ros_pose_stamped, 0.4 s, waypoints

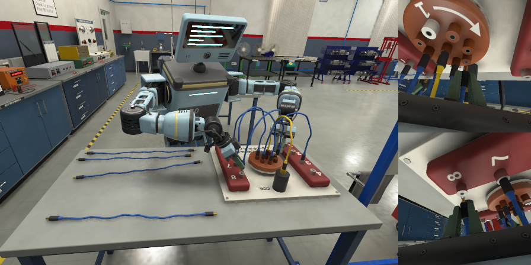R 568 -23 125, 31 54 -79, -87 49 -1, 14. L 546 206 128, 41 -48 -78, 76 65 -1, 14. Base. Camera 1113 -491 604, -81 40 -44, 43 90 3
right_pose: {position: {x: 0.5685, y: -0.0226, z: 0.1248}, orientation: {x: -0.479, y: 0.815, z: 0.162, w: 0.283}}
right_gripper: {position: 0.0141}
left_pose: {position: {x: 0.5460, y: 0.2055, z: 0.1280}, orientation: {x: 0.391, y: 0.859, z: -0.140, w: 0.300}}
left_gripper: {position: 0.0144}
base: {forward: 0.0000, left: 0.0000, turn_left: 0.000}

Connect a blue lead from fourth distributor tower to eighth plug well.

right_pose: {position: {x: 0.5684, y: -0.0223, z: 0.1188}, orientation: {x: -0.479, y: 0.815, z: 0.163, w: 0.283}}
right_gripper: {position: 0.0002}
left_pose: {position: {x: 0.5449, y: 0.2051, z: 0.1225}, orientation: {x: 0.391, y: 0.859, z: -0.140, w: 0.300}}
left_gripper: {position: 0.0004}
base: {forward: 0.0001, left: -0.0003, turn_left: 0.000}
